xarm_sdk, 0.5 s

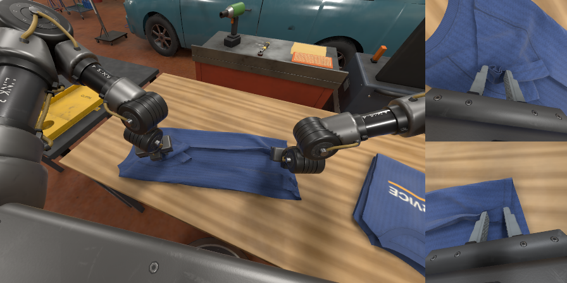R 534 -171 32, 65 4 -76, 6 -100 0, 30. L 428 283 45, 33 17 -93, 45 -89 0, 33. Base. Head 12 52. Camera 124 16 560, 61 12 -78, 20 -98 0
right.set_servo_cartesian([533.9, -171.4, 32.0, -179.9, -40.6, 3.7])
right.set_gripper_position(231)
left.set_servo_cartesian([428.2, 283.4, 45.0, -179.8, -21.7, 26.5])
left.set_gripper_position(253)
base.move(0.0, 0.0, 0.0)
head.move(11.6, 51.5)

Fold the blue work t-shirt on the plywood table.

right.set_servo_cartesian([520.0, -174.3, 55.4, -179.9, -36.7, 3.7])
right.set_gripper_position(274)
left.set_servo_cartesian([420.1, 282.0, 71.6, -179.9, -17.2, 22.9])
left.set_gripper_position(284)
head.move(11.5, 51.5)
